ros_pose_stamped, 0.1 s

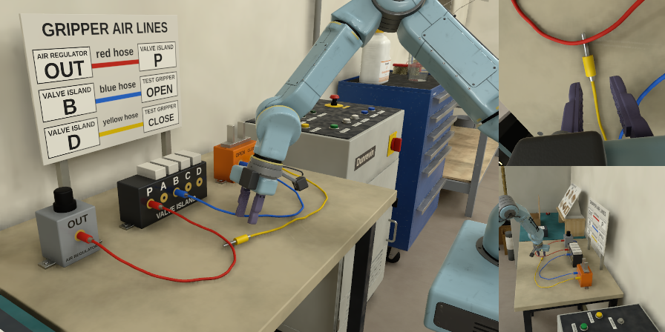R 521 229 58, 10 30 -95, 95 -31 0, 30. Base. Camera 83 876 436, 53 -78 -33, -82 -57 1
pose: {position: {x: 0.5214, y: 0.2287, z: 0.0577}, orientation: {x: -0.799, y: -0.579, z: -0.130, w: 0.096}}
gripper: {position: 0.0304}
base: {forward: 0.0000, left: 0.0000, turn_left: 0.000}

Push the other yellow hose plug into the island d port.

pose: {position: {x: 0.5240, y: 0.2355, z: 0.0387}, orientation: {x: -0.797, y: -0.583, z: -0.129, w: 0.092}}
base: {forward: 0.0000, left: -0.0001, turn_left: 0.000}
